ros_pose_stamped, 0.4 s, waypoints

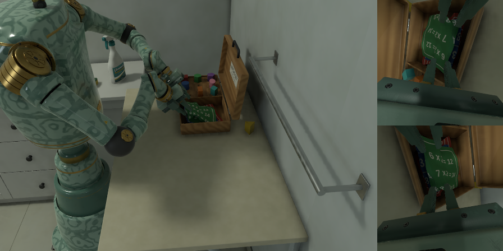R 480 31 87, 60 23 -77, 79 0 61, 20. L 481 123 87, 60 -23 -77, -79 0 -61, 19. Base. Camera 442 -1023 805, 3 80 -60, 100 -7 -4
right_pose: {position: {x: 0.4798, y: 0.0311, z: 0.0870}, orientation: {x: 0.638, y: 0.691, z: 0.306, w: 0.149}}
right_gripper: {position: 0.0200}
left_pose: {position: {x: 0.4813, y: 0.1232, z: 0.0866}, orientation: {x: -0.637, y: 0.692, z: -0.306, w: 0.150}}
left_gripper: {position: 0.0186}
base: {forward: 0.0000, left: 0.0000, turn_left: 0.000}

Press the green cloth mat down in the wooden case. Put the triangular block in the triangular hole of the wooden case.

right_pose: {position: {x: 0.4673, y: 0.0207, z: 0.1101}, orientation: {x: 0.646, y: 0.689, z: 0.294, w: 0.148}}
right_gripper: {position: 0.0230}
left_pose: {position: {x: 0.4692, y: 0.1344, z: 0.1101}, orientation: {x: -0.644, y: 0.690, z: -0.294, w: 0.151}}
left_gripper: {position: 0.0246}
base: {forward: 0.0000, left: -0.0001, turn_left: 0.000}
